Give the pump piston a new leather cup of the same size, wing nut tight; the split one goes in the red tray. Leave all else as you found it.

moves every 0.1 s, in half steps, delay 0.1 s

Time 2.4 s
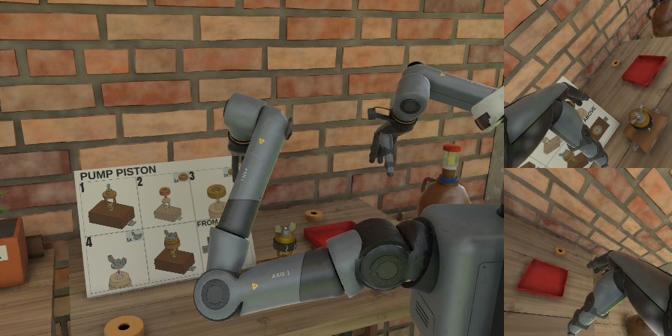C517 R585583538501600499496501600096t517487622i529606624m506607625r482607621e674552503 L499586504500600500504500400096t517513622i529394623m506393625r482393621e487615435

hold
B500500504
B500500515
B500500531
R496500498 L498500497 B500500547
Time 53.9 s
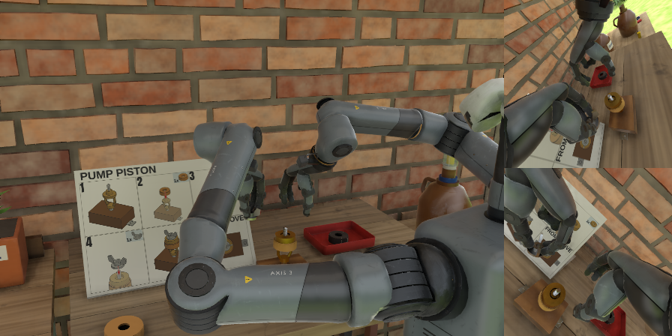C517 R530600514498600505448495585061t517508624i527585625m506585625r487540566e626559526 L501598499503600504449505414012t516467623i525438624m506439624r486457556e481592399

R570492572 L576520519
R568498571 L558528514
R556500561 L533530508
R542500545 L512526503
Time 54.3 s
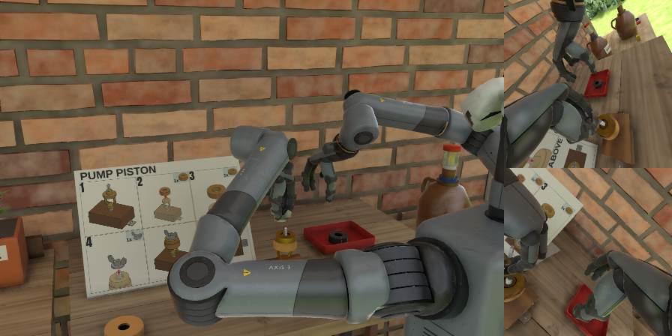C517 R545599530498600504448495585060t517508624i527585625m506585625r487540566e646561530 L518602504503600504449505414012t516467623i525438624m506439624r486457556e481593404

R522500524 L500516500
hold
R500500500
hold
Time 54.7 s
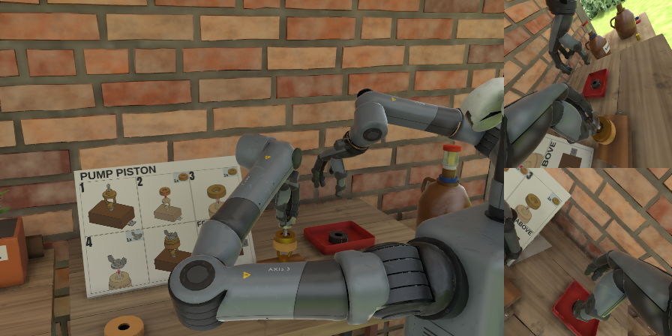C517 R551599537498600504448496585060t517508624i527585625m506585625r487540566e652562530 L520606504503600504449505414012t516467623i525438624m506439624r486457556e481594404

hold
L500502500
L500506500
L500506500
L500506500
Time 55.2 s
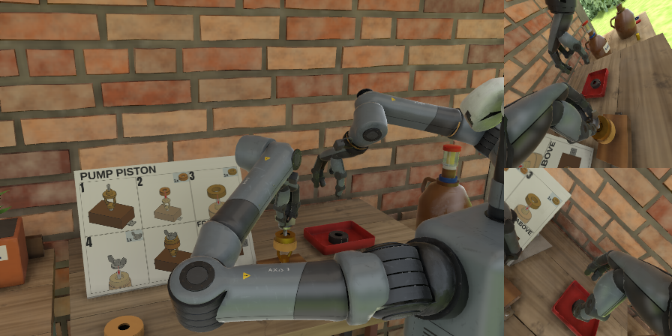C517 R551599537499600504448496585060t517508624i527585625m506585625r487540566e652562530 L520607504503600504449505414012t516467623i525438624m506439624r486457556e481595404

hold
Lt502490497i500504499m500505497
hold
hold
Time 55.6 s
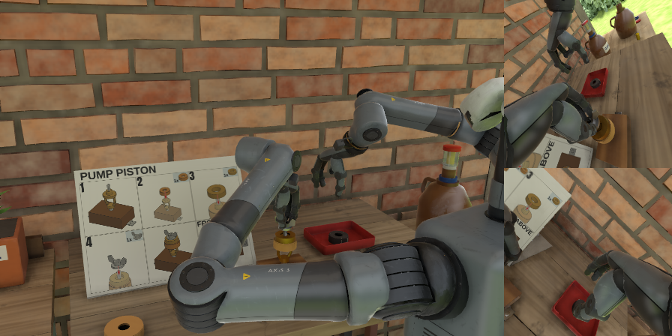C517 R551599537499600504448496585060t517508624i527585625m506585625r487540566e652562530 L520607504503600504449505414012t517467623i525438624m506439624r486457556e481595404

hold
L502502501
hold
hold
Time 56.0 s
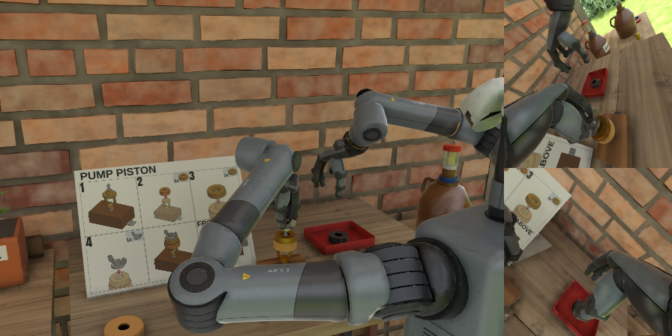C517 R551599537499600504448496586060t517508624i527585625m506585625r487540566e652562530 L520608504503600504449505414012t517467623i525438624m506439623r486457556e481595404

L500500500
hold
L500502500
L500508500
L500512500
L500508500
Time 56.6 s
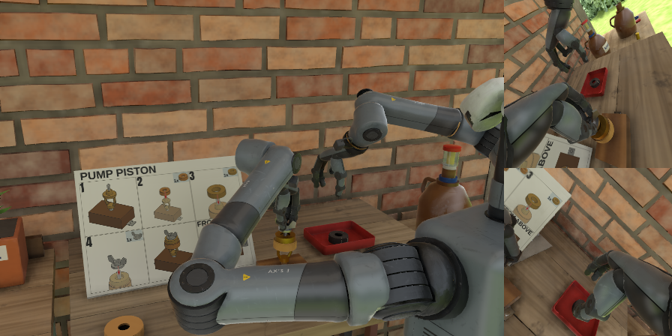C517 R551599537499600504448496586060t517508624i527585625m506585625r487540566e652562530 L520609504503600504449505414012t517467623i525438624m506439623r486457556e481595403

L502502501502500501500
L502500501
Lt500490497i500505499m500504499
Lt500492498i500504499m500503499
Lt500497500i500501500m500501500
Lt500501500i500499500m500500499
Lt500501500i500498500m500499500
Lt500502500i500498500m500498500
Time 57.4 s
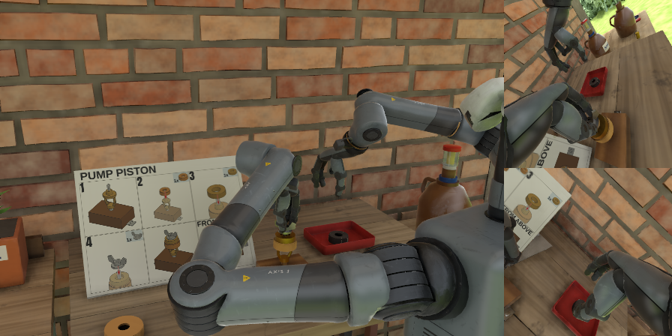C517 R551599537499600504448496586060t517508624i527585625m506585625r487540566e652562530 L520610504503600505449505414014t517469624i525437625m506439623r486457556e481596403

Lt500502500i500497500m500497500
Lt500507500i501494500m500494500r500501502
Lt500514500i501489500m500488501r500501505
Lt500518499i501487500m500486501r500501505
Lt500511500r500501505
